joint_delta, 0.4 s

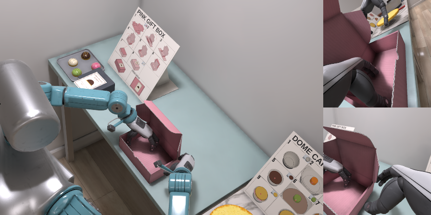R joints 31 50 -32 113 45 -51 55, 526 -199 101, 11 52 -85, 99 -7 9, 60, tips 15 10 124, 21 86 126, 4 84 125. L joints 64 13 -68 69 64 -53 -11, 553 -19 17, -4 -3 -100, -52 85 0, 75, tips 15 -1 124, 22 -91 125, 4 -92 125. Torso joints 291. Base. Camera -206 -610 1319, 55 38 -74, 66 -74 11

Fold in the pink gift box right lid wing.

R508452479509444492505498t500499501i500497499m500499500 L502486495470507490490506t500500500i500500500m499488500 B500500500
